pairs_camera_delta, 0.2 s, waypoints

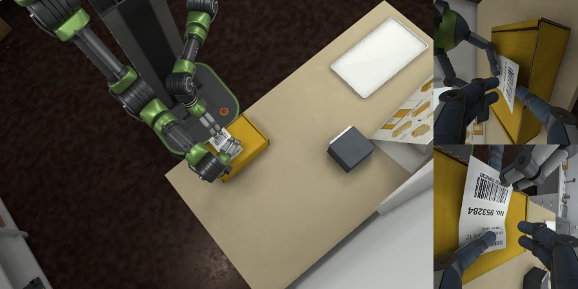R 58 11 1485, 43 -50 75, 26 -73 -63, 30, tips 0 -22 145, 12 25 146, -12 25 147. L -3 -43 1508, 62 76 21, -21 -10 97, 21, tips 0 21 147, 12 -17 147, -12 -17 147. Base. Camera 2334, -14 -31 -94

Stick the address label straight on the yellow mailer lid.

R: position x=+2 y=+3 z=+11 rotation rx=+0.3 ry=+0.1 rz=-0.1 grip=+37 thumb thumb_x=+0 thumb_y=-36 thumb_z=+2 index index_x=+0 index_y=+0 index_z=+0 middle middle_x=+0 middle_y=+0 middle_z=+0 | L: position x=-4 y=-3 z=+1 rotation rx=+0.5 ry=-0.4 rz=+0.2 grip=-2 thumb thumb_x=+0 thumb_y=-2 thumb_z=-2 index index_x=+0 index_y=+0 index_z=+0 middle middle_x=+0 middle_y=+0 middle_z=+0 | base forward=+0 left=+0 turn_left=+0.0
